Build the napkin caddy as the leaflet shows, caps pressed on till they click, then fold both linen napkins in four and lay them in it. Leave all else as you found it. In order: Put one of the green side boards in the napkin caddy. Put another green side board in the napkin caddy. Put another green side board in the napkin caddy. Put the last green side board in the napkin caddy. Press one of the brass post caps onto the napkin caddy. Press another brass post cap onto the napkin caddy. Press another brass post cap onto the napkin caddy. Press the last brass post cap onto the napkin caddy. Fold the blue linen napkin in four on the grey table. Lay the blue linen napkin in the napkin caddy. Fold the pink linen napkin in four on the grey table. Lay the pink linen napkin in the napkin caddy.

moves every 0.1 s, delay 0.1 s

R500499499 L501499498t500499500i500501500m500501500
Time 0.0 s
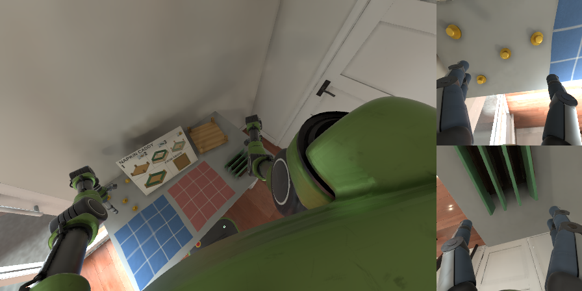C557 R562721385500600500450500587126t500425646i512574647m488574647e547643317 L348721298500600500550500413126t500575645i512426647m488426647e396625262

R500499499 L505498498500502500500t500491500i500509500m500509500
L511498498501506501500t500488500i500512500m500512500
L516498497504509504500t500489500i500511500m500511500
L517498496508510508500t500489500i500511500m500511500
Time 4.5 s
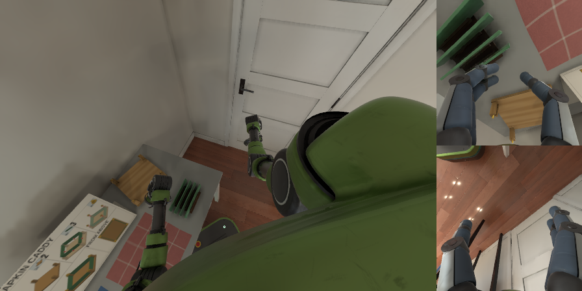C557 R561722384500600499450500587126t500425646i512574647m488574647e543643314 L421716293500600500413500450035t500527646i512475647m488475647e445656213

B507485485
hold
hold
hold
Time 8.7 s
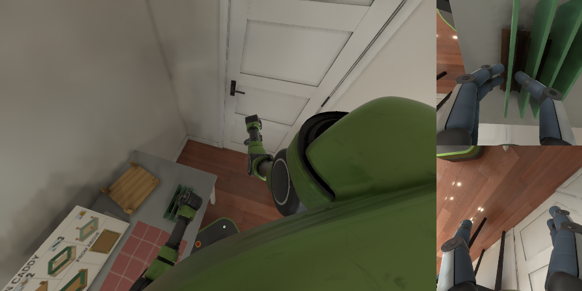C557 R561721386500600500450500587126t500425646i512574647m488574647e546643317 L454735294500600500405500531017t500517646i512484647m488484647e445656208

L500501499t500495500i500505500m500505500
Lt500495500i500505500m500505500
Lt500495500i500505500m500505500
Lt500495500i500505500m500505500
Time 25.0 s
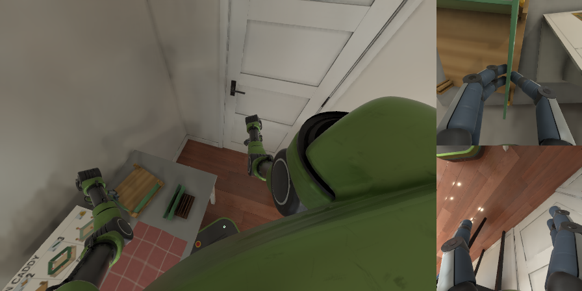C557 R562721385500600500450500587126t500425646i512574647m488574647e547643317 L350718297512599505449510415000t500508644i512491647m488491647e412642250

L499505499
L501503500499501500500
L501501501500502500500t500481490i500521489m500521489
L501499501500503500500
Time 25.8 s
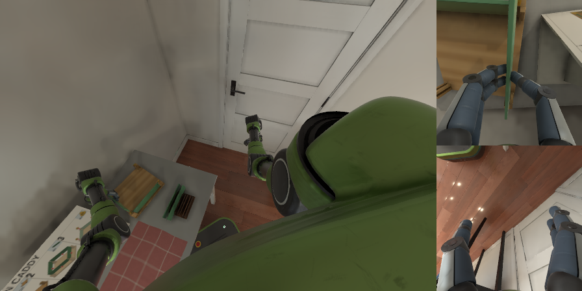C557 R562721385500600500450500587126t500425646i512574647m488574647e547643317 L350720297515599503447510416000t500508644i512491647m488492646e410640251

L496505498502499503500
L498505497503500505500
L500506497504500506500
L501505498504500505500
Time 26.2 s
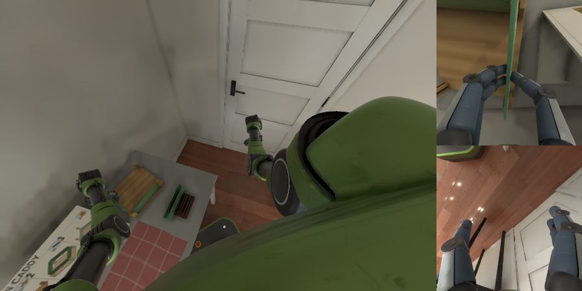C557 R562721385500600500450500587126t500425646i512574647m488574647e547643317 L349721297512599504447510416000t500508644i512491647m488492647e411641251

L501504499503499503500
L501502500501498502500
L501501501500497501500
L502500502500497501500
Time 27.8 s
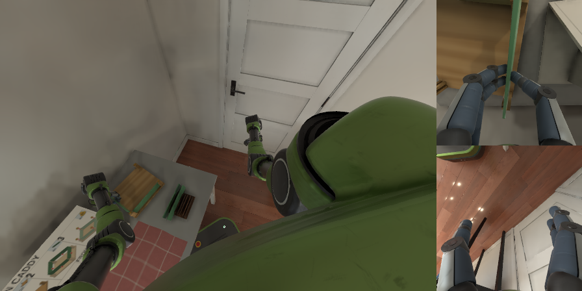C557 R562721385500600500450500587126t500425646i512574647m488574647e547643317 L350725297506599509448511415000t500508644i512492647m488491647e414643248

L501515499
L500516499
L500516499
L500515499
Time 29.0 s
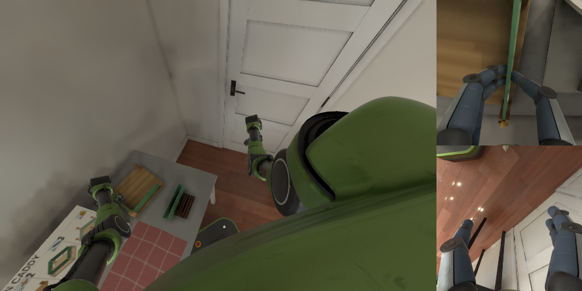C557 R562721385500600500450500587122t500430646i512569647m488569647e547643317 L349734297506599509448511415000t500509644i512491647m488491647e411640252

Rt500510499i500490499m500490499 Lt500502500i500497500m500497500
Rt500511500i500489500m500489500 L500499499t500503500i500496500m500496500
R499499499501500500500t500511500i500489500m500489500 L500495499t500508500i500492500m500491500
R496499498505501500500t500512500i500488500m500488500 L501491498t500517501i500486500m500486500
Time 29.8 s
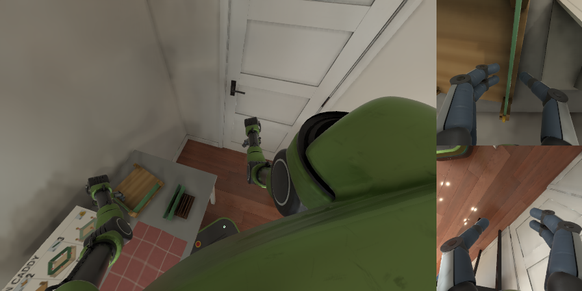C557 R557721385499599514455487588066t500458646i512541647m488541647e546647309 L350730297506599509448511415034t500526646i512475647m488475647e412642250

R439495491517536515500t500511498i500492499m500492499 L512470499500505501500
R433495492507543519500t500502500i500499500m500499500 L522475499500509502500
R430495493499546520500t500510498i500491499m500491499 L530483500500512503500
R429495494489544520500t500500501i500498500m500498500 L536490500500514504500
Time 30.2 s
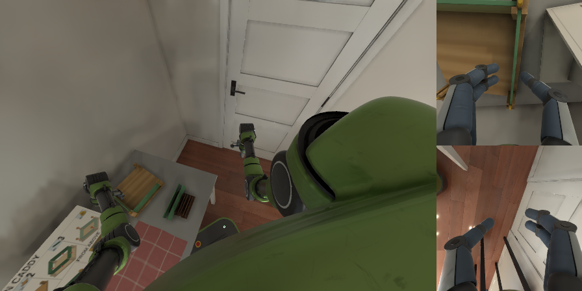C557 R537720383493594533497467594052t500465645i512535647m488535647e543653296 L354721297505600508442510419035t500526646i512475647m488475647e419646246

R428495495483541518500t500508499i500494499m500494499 L539493500500516504500
R427494495479536514500t500497501i500502501m500502501 L539494499501516504500
R427495494480533510500i500502500m500502500 L538494499501516504500
R430494493487532508500 L536494499501516503500
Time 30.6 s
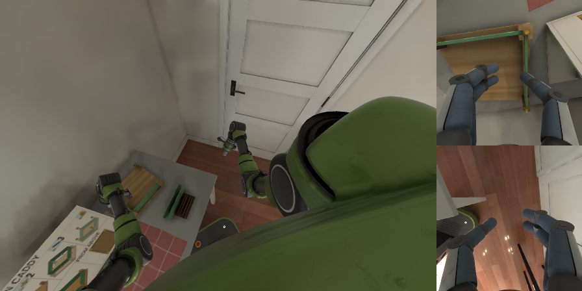C557 R512718381489597520546487588046t500469645i512531647m488531647e539651299 L367719297501600508428507431035t500526646i512475647m488475647e430651238

R435495493495533507500i500501500m500501500 L534495499501515503500
R447496493500529505500 L528496498501512502500
R460497494502523504500 L521497498501509502500
R474497497502515502500 L513498499501506501500
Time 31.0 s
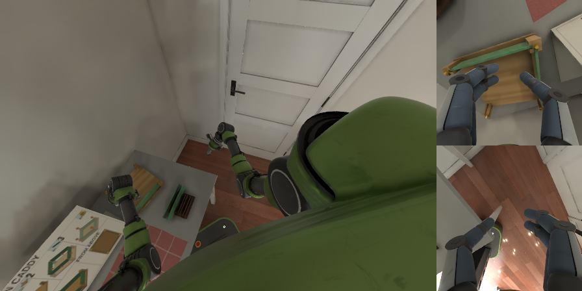C557 R491717379489598517575497566050t500466646i512533646m488533646e535651299 L378717297499600509418504444035t500526646i512475647m488475647e438654230

R484499498501509502500 L508499500
R492499500 L504499500500502500500
R497500499501502501500 L502499500
hold
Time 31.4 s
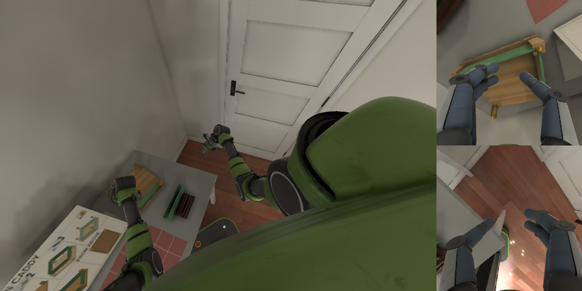C557 R485717379489598519582498558050t500466646i512533647m488533647e534652297 L380717298499600509415504447035t500526646i512475647m488475647e440655227

hold
hold
hold
hold
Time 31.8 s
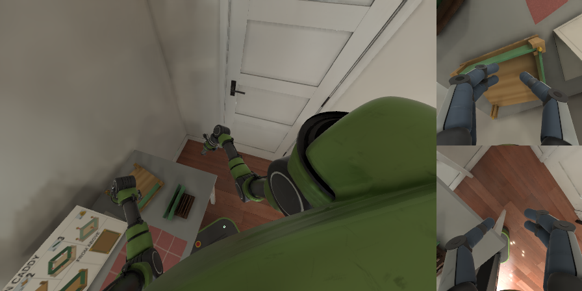C557 R485717378489597520582498557050t500466646i512533647m488533647e534652296 L380717298499600509415504448035t500526646i512475647m488475647e440655227

R501499499
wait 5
R500498499e499503502 Le500504501
Re499507502 Le499507501
Re499512501 L501499499e500512500
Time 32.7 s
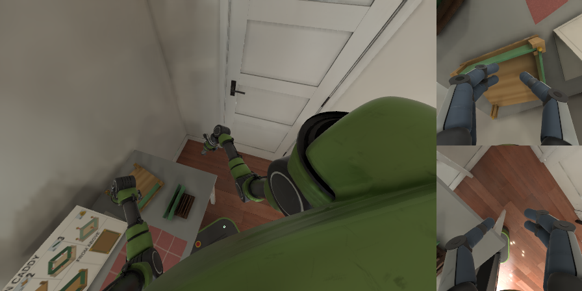C557 R486716378489597520582498557050t500466646i512533647m488533647e534652296 L380716298499600509415504447035t500526646i512475647m488475647e440655227

Re500515501 Le500515500
Re500517501 Le500518501
Re499520501 L500498499e499520501
Re499522502 Le499522502
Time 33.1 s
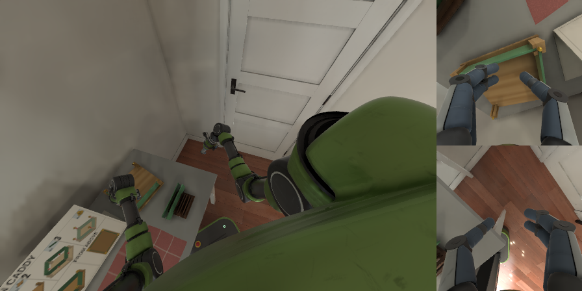C557 R485711378489597520582497557050t500466646i512533647m488533647e535652295 L381712298499600509415504447035t500526646i512475647m488475647e441655227

Re499524502 Le499524502
Re499525503 Le498525503
Re499525504 Le498526504
Re498525504 Le498526504
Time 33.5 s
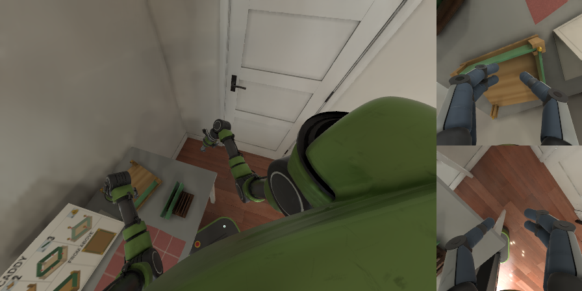C557 R485704378489597520582497557050t500466646i512533647m488533647e535652295 L380704298499600509415504447035t500526646i512475647m488475647e440655227

Re498525505 Le497526505
Re498525505 Le497526505
Re498525506 Le497526506
Re498525507 Le496526506
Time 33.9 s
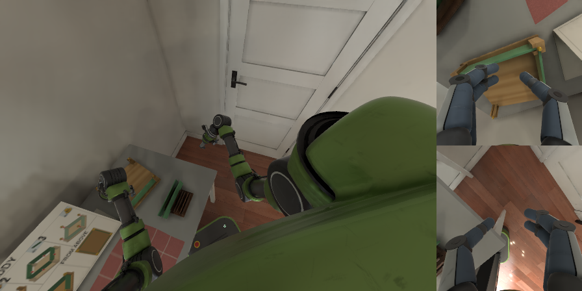C557 R485694378489597520582497557050t500466646i512533647m488533647e534652296 L380695298499600510415504447035t500526646i512475647m488475647e440655228

Re498523507 Le496524506
Re498520507 Le496521506
Re498516506 L501500500e497517506
R501500499e498513505 Le497514505
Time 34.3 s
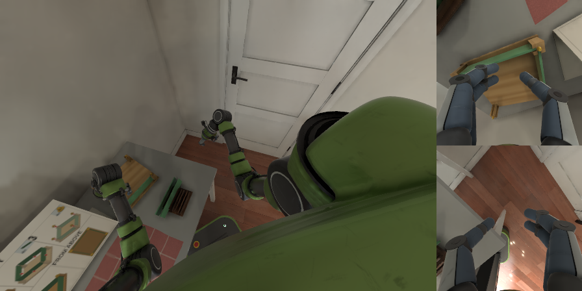C557 R485686378489597520582498557050t500466646i512533647m488533647e534651298 L380686298499600509415504447035t500526646i512475647m488475647e439654230

R501501499e498511505 Le498511504
Re499508504 L500501499
hold
hold
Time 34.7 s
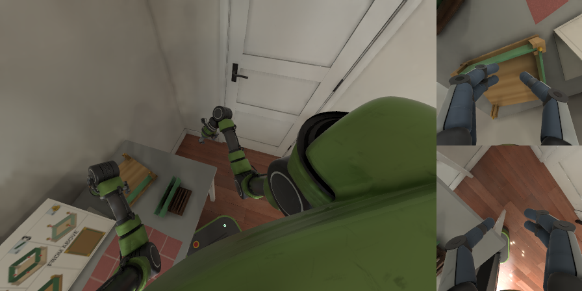C557 R486681378489597520582497557050t500466646i512533647m488533647e533651299 L381681298499600509415504448035t500526646i512475647m488475647e438654232

hold
hold
L508499499500502500500
L517499499500506500500
L534499500499513500500
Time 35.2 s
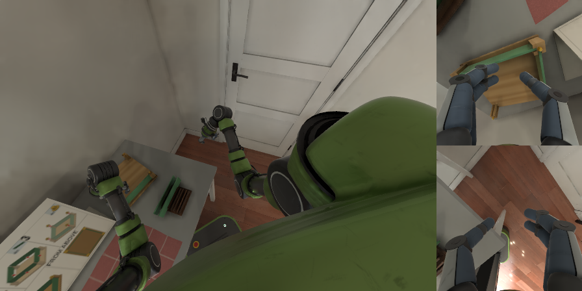C557 R486681378489597520582498557050t500466646i512533647m488533647e533651299 L381681298499600509415504448035t500526646i512475647m488475647e438654232

L549499500498519500500
L563498501497525500500
L570498500497529500500
L574498500497532500500
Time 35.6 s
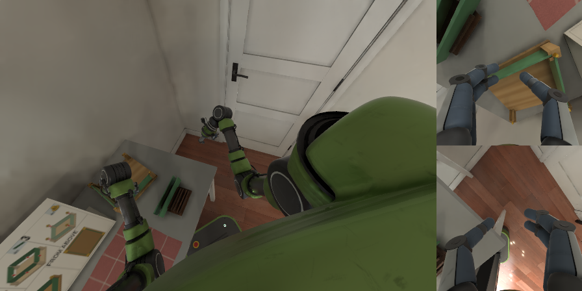C557 R486681378489597520582497557050t500466646i512533647m488533647e533651299 L395681298500600507406503465035t500526646i512475647m488475647e443655226

L574498500497533501500
L572499501497533501500
L568501500497532501500
L556508500498527500500
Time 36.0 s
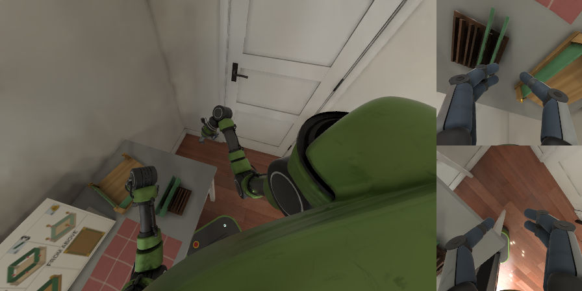C557 R485681378489597520582498557050t500466646i512533647m488533647e533651299 L420680299500600503400500502035t500526646i512475647m488475647e447656217

L542517500498521500500
L526523500499513499500
L513525499
L505521499
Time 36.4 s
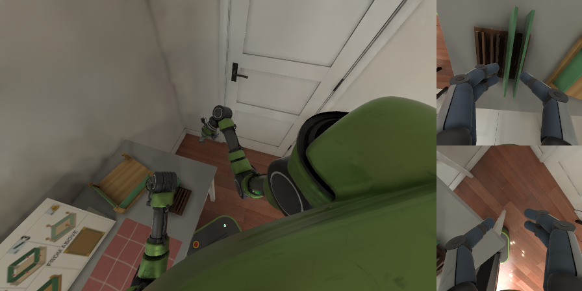C557 R485681379489597520582498557050t500466646i512533647m488533647e533651299 L436684299500600500404500529035t500526646i512475647m488475647e447656212

L502515499
hold
R500499499 L500503499
hold
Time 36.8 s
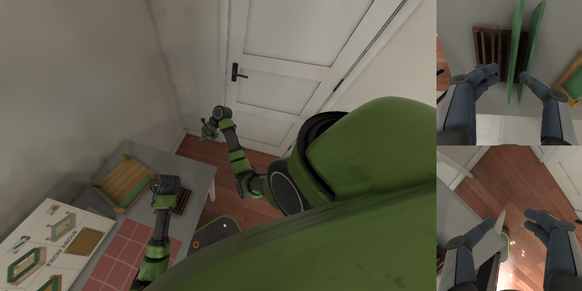C557 R485681379489597520582498557050t500466646i512533647m488533647e533651299 L437690299501600500405500531035t500526646i512475647m488475647e447656210

hold
hold
L498506500500501501500t500495500i500506500m500506500
L496512501
L495518501t500494500i500506500m500506500
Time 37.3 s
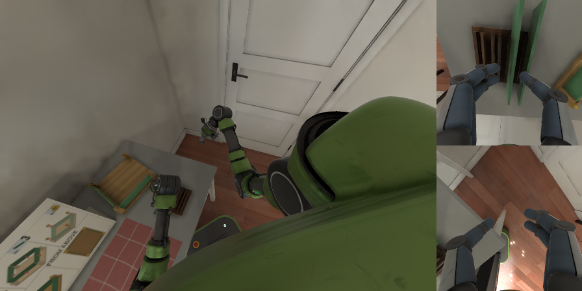C557 R485681379489597520582498557050t500466646i512533647m488533647e533651299 L437691299500600500405500531033t500526646i512476647m488476647e447656210

L496520500t500494500i500506500m500506500
L498518500t500495500i500506500m500506500
L499514499t500494500i500506500m500506500
L500508499t500495500i500506500m500506500
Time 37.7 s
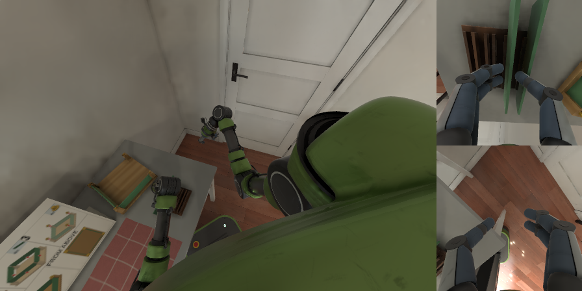C557 R485681379489597520582498557050t500466646i512533647m488533647e533651299 L436697299500600500405500531018t500518646i512483647m488483647e447656209

L500504499t500495500i500506500m500506500
Lt500495500i500506500m500506500
Lt500495500i500506500m500506500
Lt500494500i500501499m500501499
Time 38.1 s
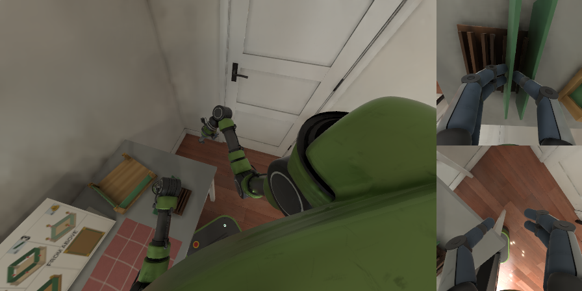C557 R485681379489597520582498557050t500466646i512533647m488533647e533651299 L436700299500600500405500531005t500512646i512489647m488490647e447656209

Lt500495497i500505497m500506497
Lt500487493i500513494m500513494
L500498499t500480488i500520491m500520491
L500491499t500478487i500520490m500521490
